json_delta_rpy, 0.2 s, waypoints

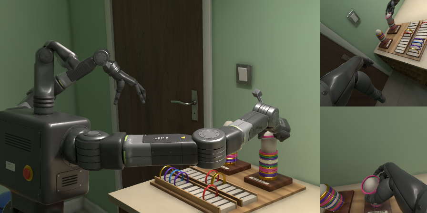R 720 -426 205, 39 59 -70, 84 -54 2, 43, tips 15 7 124, 14 84 125, 6 45 63, -10 42 56, -22 42 51. L 566 154 295, 0 0 -100, -73 68 0, 96, tips 15 12 123, 21 -106 124, 4 -106 125, -13 -107 122, -28 -104 102. Base. Camera -743 -1186 691, 73 65 -22, 66 -75 -3

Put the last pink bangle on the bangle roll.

{"right": {"position": {"x": -3.8, "y": -3.3, "z": -25.0}, "rotation": {"roll": 7.2, "pitch": -4.8, "yaw": -0.3}, "grip": 0.28, "thumb": {"thumb_x": -1.0, "thumb_y": 13.0, "thumb_z": -1.0}, "index": {"index_x": 2.0, "index_y": -13.0, "index_z": -1.0}, "middle": {"middle_x": 0.0, "middle_y": -0.8, "middle_z": 0.5}, "ring": {"ring_x": -0.2, "ring_y": 0.2, "ring_z": -0.1}, "little": {"little_x": 0.7, "little_y": -0.8, "little_z": 0.5}}, "left": {"position": {"x": -0.1, "y": -0.1, "z": 0.5}}, "base": {"forward": 0.4, "left": -0.3, "turn_left": 0.0}}
